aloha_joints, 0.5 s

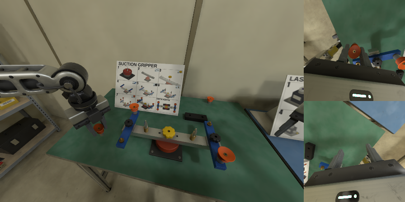R joints 98 90 -86 117 -85 101 -98, 330 -409 173, 0 -1 -100, -82 -57 0, 68. L joints 111 62 -108 128 -83 84 -61, 344 227 139, 1 0 -100, 81 -58 1, 31. Torso joints 418. Base. Head 5 38. Camera 126 8 454, 79 7 -61, 9 -100 0
[1.941, 1.080, -1.892, 2.234, -1.441, 1.471, -1.069, 0.29, 1.709, 1.571, -1.498, 2.040, -1.480, 1.760, -1.705, 0.62, 0.418, 0.000, 0.000, 0.000, 0.094, 0.656]

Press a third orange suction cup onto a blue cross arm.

[2.021, 0.815, -1.772, 2.225, -1.250, 1.486, -0.825, 0.26, 1.709, 1.570, -1.497, 2.041, -1.479, 1.762, -1.702, 0.62, 0.418, 0.000, 0.000, 0.000, 0.094, 0.656]
